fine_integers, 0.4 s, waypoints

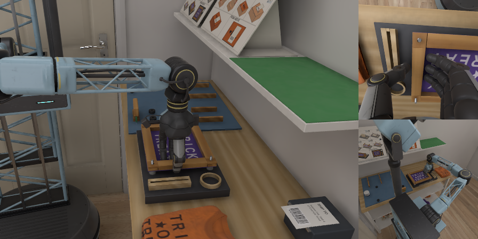R 564 514 71, -1 0 -100, -99 16 1, 37, tips 0 -32 176, 30 28 178, 0 28 178, -30 28 178. Base. Camera 1329 225 621, -83 32 -45, 34 94 4
56364,51370,7127,20271,-23867,-116,3717,0,-3240,17550,3034,2816,17816,0,2807,17816,-3034,2797,17794,0,0,0

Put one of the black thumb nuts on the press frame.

56379,51385,7700,20271,-23868,-116,3864,0,-3233,17549,3034,3017,17812,0,3008,17811,-3034,2998,17790,-14,2,-1
